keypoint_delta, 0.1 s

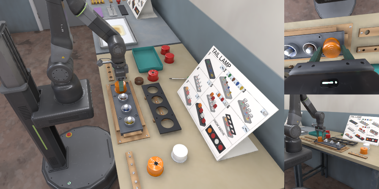R -114 701 818, 0 100 0, -25 0 97, 65. Base. Camera 760, 0 69 73, 100 0 0

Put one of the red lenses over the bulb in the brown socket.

R502480501 B500500500
